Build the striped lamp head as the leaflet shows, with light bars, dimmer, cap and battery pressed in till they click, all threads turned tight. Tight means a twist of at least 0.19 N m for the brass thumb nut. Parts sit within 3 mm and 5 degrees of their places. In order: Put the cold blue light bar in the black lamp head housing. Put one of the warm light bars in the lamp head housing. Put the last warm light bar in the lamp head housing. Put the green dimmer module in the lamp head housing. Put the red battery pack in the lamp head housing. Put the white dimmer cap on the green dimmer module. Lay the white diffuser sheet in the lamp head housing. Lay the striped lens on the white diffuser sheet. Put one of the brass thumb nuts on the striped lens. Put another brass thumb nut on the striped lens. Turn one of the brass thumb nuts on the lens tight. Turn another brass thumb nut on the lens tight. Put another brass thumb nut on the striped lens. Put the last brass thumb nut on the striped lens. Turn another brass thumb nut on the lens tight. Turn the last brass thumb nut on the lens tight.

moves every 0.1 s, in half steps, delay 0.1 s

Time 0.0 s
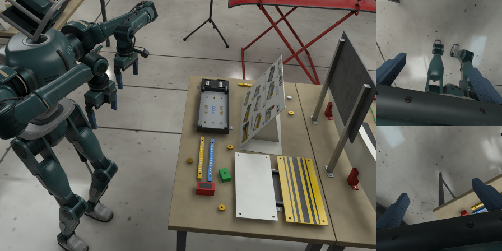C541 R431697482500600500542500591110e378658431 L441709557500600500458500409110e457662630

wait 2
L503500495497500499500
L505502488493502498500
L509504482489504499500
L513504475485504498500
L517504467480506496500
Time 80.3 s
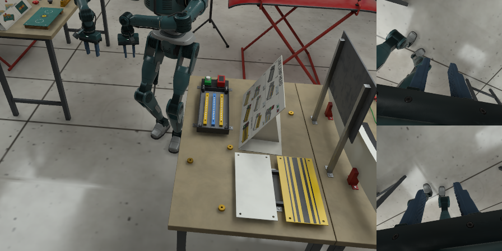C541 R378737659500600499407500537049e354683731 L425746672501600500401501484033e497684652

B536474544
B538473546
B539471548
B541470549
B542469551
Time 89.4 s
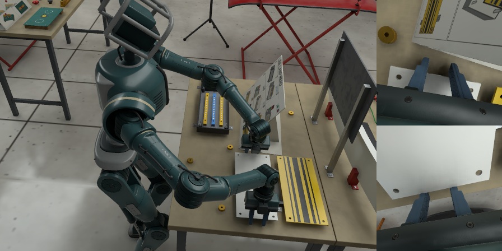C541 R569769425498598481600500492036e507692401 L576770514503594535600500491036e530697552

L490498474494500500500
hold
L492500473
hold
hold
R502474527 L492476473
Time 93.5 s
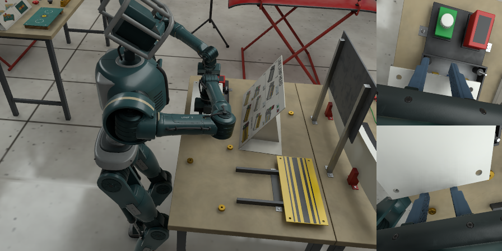C541 R525752536498598481600500493036e533692472 L532752625503594535600500491036e472683650

R517494533 L517496488
R535496544508502498500 L537498499494502500500
R541504550 L548504506
R538512549510504497500 L545512503496504499500
R522520537 L527520492
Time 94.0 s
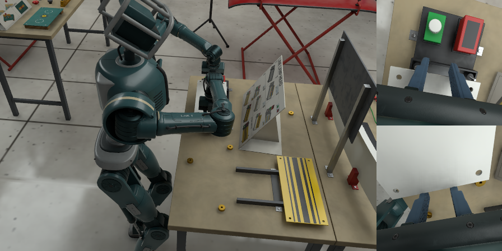C541 R532753540499598481600500492036e533692475 L539753629504594535600500491036e475683650

R506524527 L509526481
R499522523 L501524477
R498516521 L501520477
R498508521 L500512475e512496498
Le508492500
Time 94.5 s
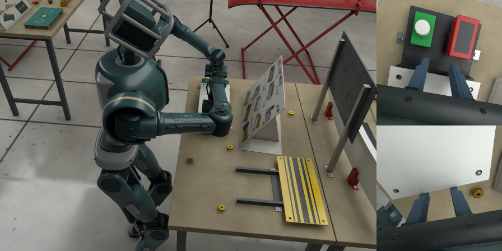C541 R535760542499598482600499492036e532695478 L542759631504593536600499490036e479684649

hold
hold
R498500521 L499506475
R498508521 L499512475
R498512521 L499516475
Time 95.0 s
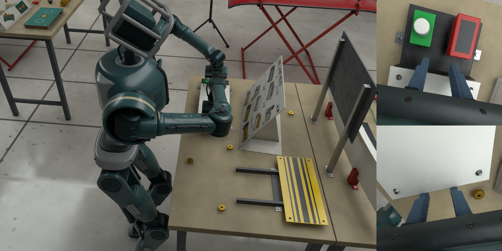C541 R535761542499598482600499492036e532696478 L542760631505593536600499490036e480683649

R498510521 L499514477
R500506515 L500508485
R502504508 L500500494
R503500501 L500496500
R501492497 L500490506496500501500
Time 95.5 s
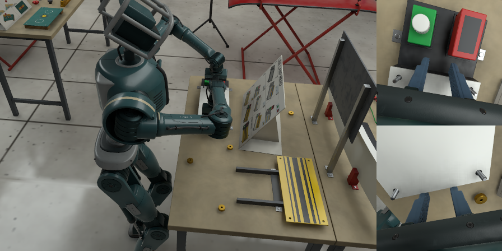C541 R535764542499599483600499492036e531697477 L542763631504594535599499490036e480684648

R501472496 L500474506
R502452493 L499454504498500501500
R514432483502496499500 L502436499496500499500
R530424468504492501500 L503430495485500500500
R555444443507486502500 L507446481458500505500
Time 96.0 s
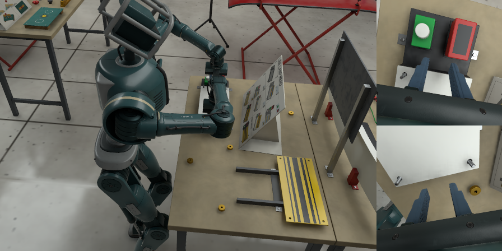C541 R536755540500599485600499492036e533692473 L542754632504595532599499490036e476682649

R577472419509480501500 L509468470433500508500
R587488410511476501500 L510484478449500505500
R588490407513476500500
R586488408511476501500
R587488410511478501500
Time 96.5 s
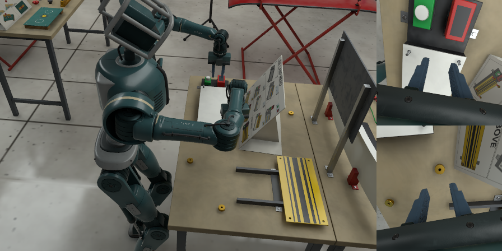C541 R555746520501600495599500510036e534687450 L544746627499600497600500490036e472682650

R589490411509480503500 L500500500500500500500
R589492411507482502500
R589492411504488501500 L500500500
R590492413
R588494414502498499500
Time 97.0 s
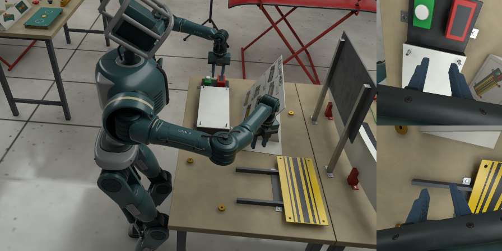C541 R579743496499600502596500527036e531687436 L544746627500600497600500490036e472682650

R582496422
R568498437500498500500
R549498455
R525498480
R509498495
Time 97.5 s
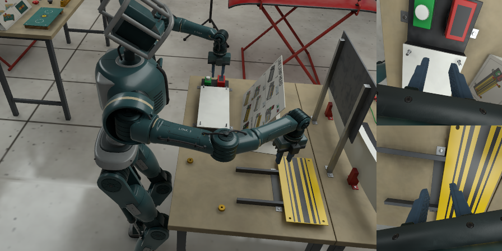C541 R599741476498600504596501528036e532686440 L544746627500600497600500490036e472682650

hold
hold
hold
hold
B500498495
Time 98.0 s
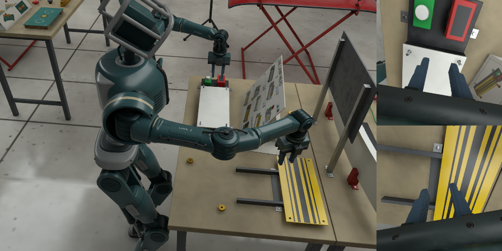C541 R600741476499600503596500528036e533686441 L544746627500600497600500490036e472682650

B502493480
R499500498 B503486463
B504480451
B504480450
B503484460
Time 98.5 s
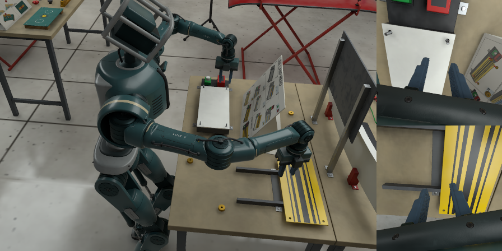C541 R596741456499600503598500519036e526686428 L555746612499600497598500481036e486682642

B501492479
hold
hold
hold
hold
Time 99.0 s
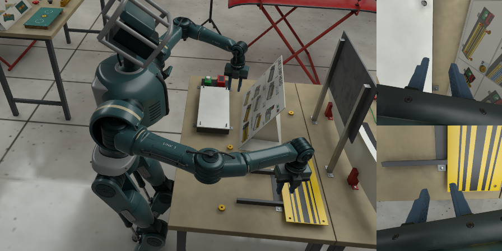C541 R592741441500600503599500512036e520686418 L562746599499600497596500473036e496682634

hold
hold
R515506487495500491488 L499496471500500500488
R533514471490502480500 L499492437
R552524452483504467500 L497488404501500497500
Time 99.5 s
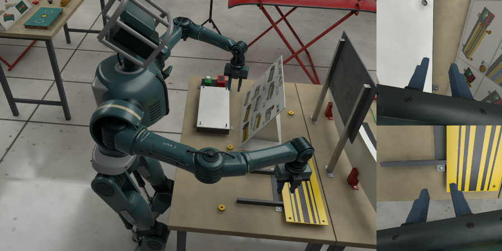C541 R593741440502600502599498512035e520686418 L562746597499600497596500473036e497682634

R566530442479504459500 L496486386
R570532436475504455500 L495484378
R566536437474504456500 L496484373499500498500e574482454
R545544450482510470500 L496484373501500497500
R523550466491514486500 L496482373
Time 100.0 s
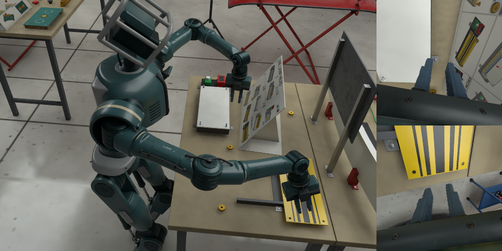C541 R609749424536592482593466512024e518689414 L561742567501600498596498474024e512679626

R508546479497514497500 L496484373499500498500
R503538489499512498500 L498484373499500498500
R500522494499508498500 L502486374501500497500e572484404
L513488374501500496500e564482398
L542496386503500489500
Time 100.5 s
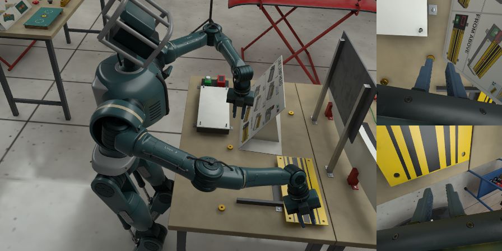C541 R612760419539588475592460504024e519695418 L560738533503600499596497474024e533675604

L573504397507500481500
L590510407510498478500
L599512414510498478500
L603514421509500476500
L607518435509502476500
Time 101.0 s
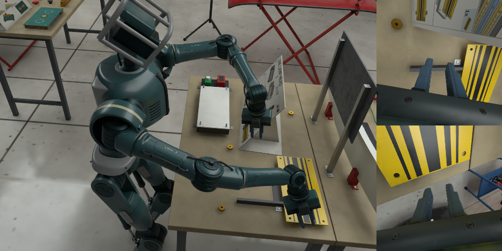C541 R612760419539588474592460503024e519695418 L578739505518598506595484474024e544674572

L614524470509502481500
L619532513506500486500
L615536552509502481500
L603540573512502473500
L576544568511496476500
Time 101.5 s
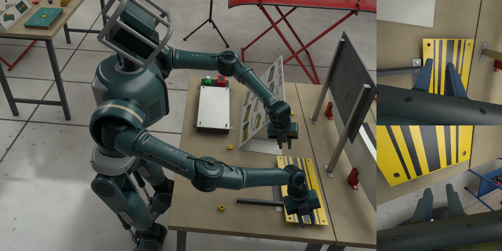C541 R612760419539588474592460503024e519695418 L607746500534593513591471471024e545681552

L551550555509488482500
L525554538506484492500
L508548525501484497500
L502528512499490498500
hold
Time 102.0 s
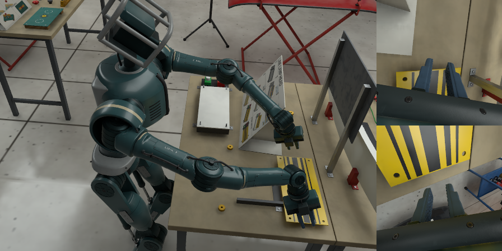C541 R612760419539588474592460503024e519695418 L619758512543587523590461478024e544689550

hold
L501500502
hold
hold
L501500502
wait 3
R499520503 L500514500
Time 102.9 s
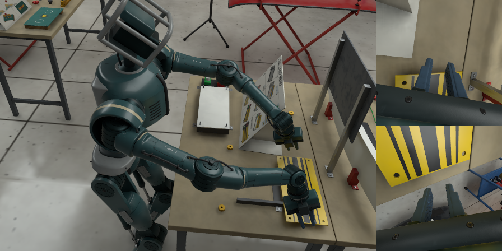C541 R612760419539588474592460504024e519695418 L619760513543587524590461479024e544690550

R498540507 L499528498501498502500
R499546511501500502500 L498538494
R500536508 L500538492
R500518508 L500532494
R499506504 L500522492
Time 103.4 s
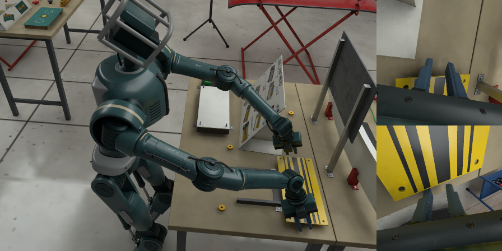C541 R612768421539589475592461503024e519699422 L619767512542587524590462480024e543695546

R501500510 L496512487
R502500518 L494504481
R502500527 L495500477
R504500539 L492502467
R505500542 L489502466
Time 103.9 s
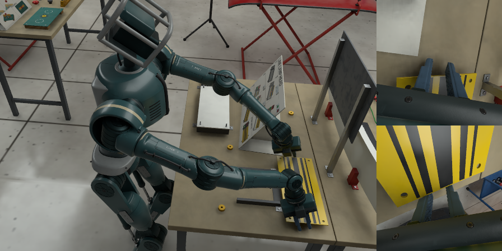C541 R612768422538588473592461503024e520700423 L619770510542587526590462480024e541697542

L489502464
hold
hold
R504478534 L491480463
R504452526 L490454461
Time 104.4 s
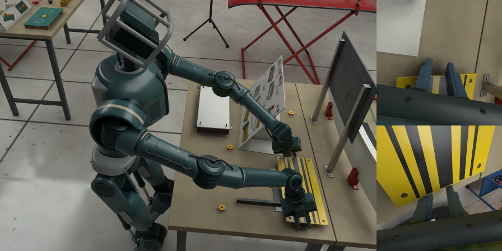C541 R612768422538588471592461503024e520700424 L618770510542586528590462480024e541698541

R503430522 L491430457
R502422520 L488422456
R502418518 L487418454
R495420516 L483420453
R478424505 L467426443
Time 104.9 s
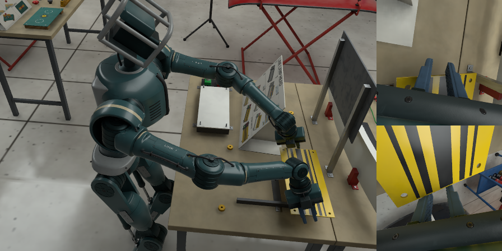C541 R612750418538588472592462503024e519691417 L618752507543586527590462480024e543688544

R460436494 L447436433
R441450485 L428450424
R429462480506498498500 L417464421
R426468477 L413470423
R424470478 L410470421494504502500
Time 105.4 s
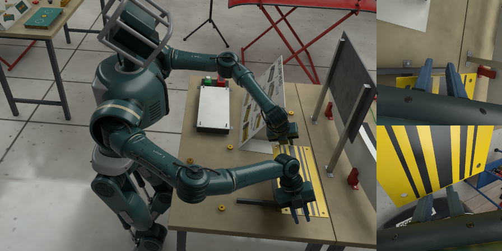C541 R597737407538588472592461503024e508683398 L603739496543586527590462480024e544678545

R423472476 L411470423
R423470476 L411472423
R425472473 L411470423
R425472475 L410472426
R421472481 L408470433e484474461
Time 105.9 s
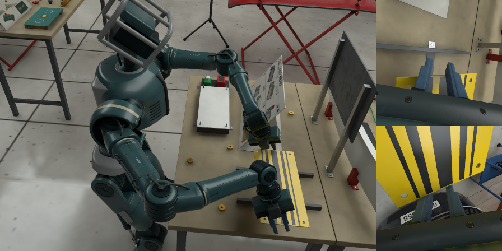C541 R576731393538588472592461503024e487680382 L582732482543586527590462480024e542672540

R418470494 L408470447
R429474533 L416474487
R442480575 L431480528
R464488606 L456486560
R484494616 L475492573494502502500
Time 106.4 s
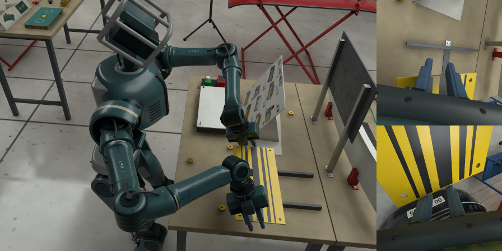C541 R557725395538588472592461503025e470679374 L563727484543586527590462479024e541666541

R494498619e555484521 L484494576
R494498621 L487496578
R493496624 L487496579
R492498622 L489494579
R494498621 L489494579
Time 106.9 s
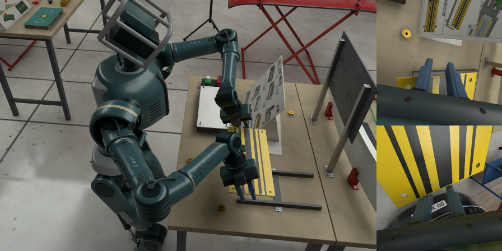C541 R554725421537588472592462503025e482677379 L561727510542586527590462479024e543663566

R494498621 L489494579
R494498621 L489496579
R492498620 L489496579
R492498622 L489496579e458500593
R494498619 L490496576e452502586
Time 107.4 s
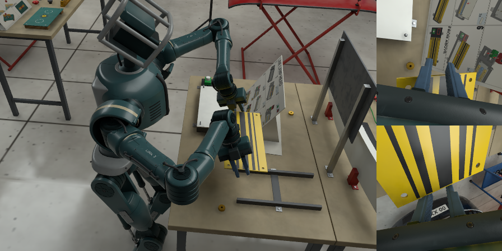C541 R553725447537588472592462503025e500675392 L559727536542587527590462479024e537664592

R494496607 L491496566e453506576
R493496592 L490496549
R496496562 L494494521
R499498536
hold
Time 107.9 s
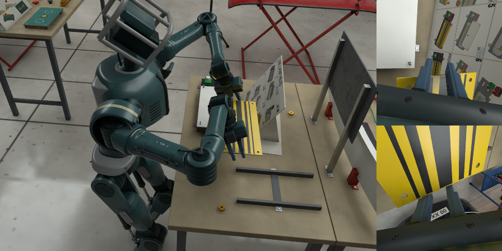C541 R552725465537588472592462504025e513674406 L558727553542587527590463480024e525666611

hold
hold
hold
hold
B499501501
B497502501
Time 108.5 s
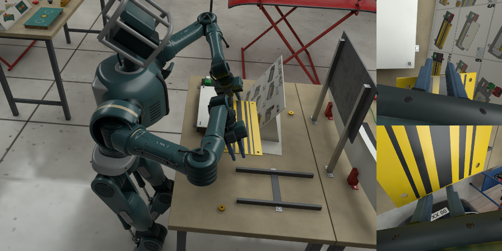C541 R552726464537588472592462504025e513674406 L558727553542587527591463479024e525666612

B496503501
B496504501
B496505502
B495505502
B494505503
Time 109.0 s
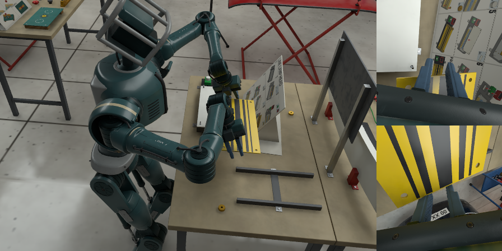C541 R550726467538588472592462504025e512674409 L556727556542587528591463480024e523666614

B493506503
B492507503
B492507502
B492507503
B492507503
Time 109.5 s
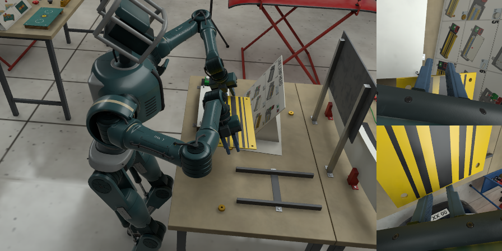C541 R547725472538588472592462505025e510674413 L552727561541587528591463481024e519666619

B492507503
B492507503
B493507503
B493506503
B493506503
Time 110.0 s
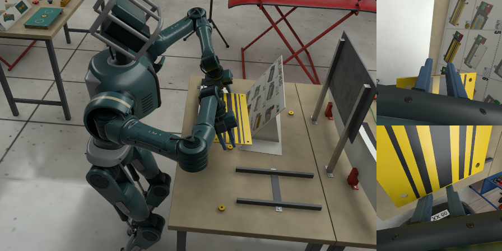C541 R544725478538588473592462506025e507674419 L548727567541587529591463482024e514666624

B493505502
B494505502
B495505502
B496504502
B497503501
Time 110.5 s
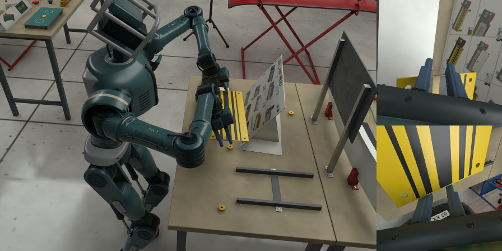C541 R542726482538588473592462507025e505674423 L545727571541587529591463483024e510666628

B498502501
B498501500
hold
B499501500
hold
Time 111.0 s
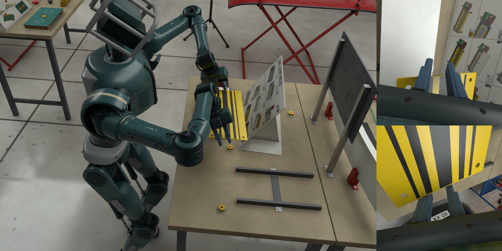C541 R541725483539588473592462507025e504674424 L544727572541587529591463483024e509666629

B498502501
B497503502
B496504502
B495504502
B494505502
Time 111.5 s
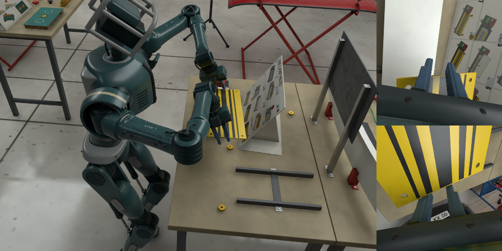C541 R540725485539588474592462508025e504674426 L543727574540587529591463483024e507666631

B494505502
B494506502
B493507503
B492507503
B492507503
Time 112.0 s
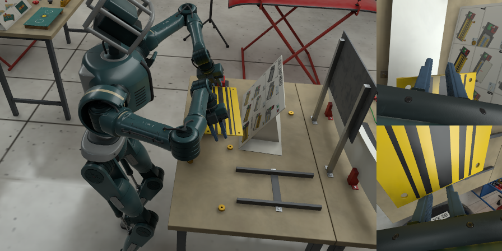C541 R537726490539588474592462508025e502674430 L539727579540587530592463484024e503666635

B492507503
B492507503
B492507503
B493507503
B493506503
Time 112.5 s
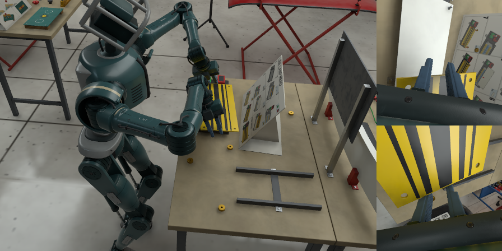C541 R534725495539588474592462509025e499674435 L535727584540587530592463485024e498666640

B493506503
B493506502
B494505502
B495504502
B496504502
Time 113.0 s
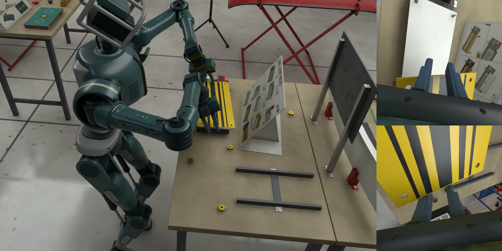C541 R531725500540588475592462510025e497674439 L531727589540587530592463486024e494666644

B497503501
B497502501
B498502501
hold
B498502500
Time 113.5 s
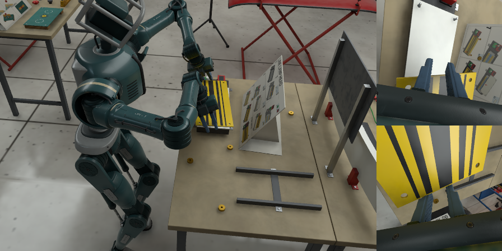C541 R530725502540588475592462511025e496674441 L529727591539587531592463487024e492666646

B496503501
B495504502
hold
hold
hold
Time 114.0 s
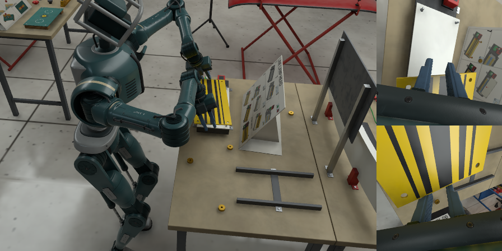C541 R528725504540588475592462511025e494674443 L527727593539587531592463487024e490666648

hold
hold
hold
hold
R504510539508502498500 L510508497493504498500
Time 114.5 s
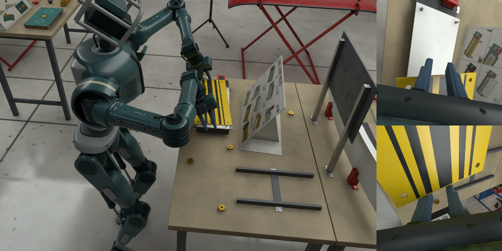C541 R528726504540588475592462511025e494674443 L528727593539587531592463487024e490666648

R512524557 L521522519495506497500
R518538578506504498500 L533536538495508497500
R523546587506506498500 L540542546495508497500
R522550591508506498500 L541546550495508497500
R522548591508504498500 L541546550495508497500
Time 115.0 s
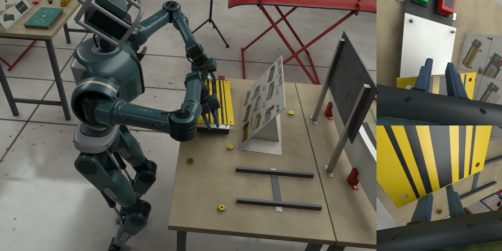C541 R533735516539588474592461507025e500679454 L536736605541586529591462483024e484672655

R523548593508504498500 L542546548495508497500
R522548591508504498500 L542544546495508497500
R518542583508504498500 L534538535495508497500
R513530567 L524528524e491504505
R506512546 L513512502495504497500
